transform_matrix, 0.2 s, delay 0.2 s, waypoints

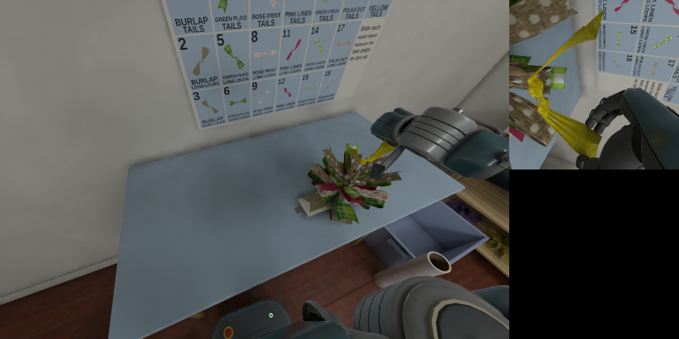R 382 -520 1090, 8 -78 -62, 99 11 -2, 33, tips 16 20 124, 24 69 125, 7 68 126, -10 42 56, -22 42 51. Base. Head -17 49. Camera 125 -29 1408, 63 -19 -75, -30 -96 0
matrix: -0.083 0.994 0.076 0.382 0.612 0.111 -0.783 -0.520 -0.787 -0.019 -0.617 1.090; gripper: 0.033; thumb: 0.016 0.020 0.124; index: 0.024 0.069 0.125; middle: 0.007 0.068 0.126; ring: -0.010 0.042 0.056; little: -0.022 0.042 0.051
base: 0.000 0.000 0.000
head: -0.301 0.850

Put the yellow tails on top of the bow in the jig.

matrix: -0.083 0.994 0.076 0.380 0.612 0.111 -0.783 -0.505 -0.787 -0.019 -0.617 1.087; gripper: 0.019; thumb: 0.016 0.036 0.121; index: 0.023 0.062 0.123; middle: 0.006 0.059 0.123; little: -0.021 0.042 0.052
head: -0.302 0.857
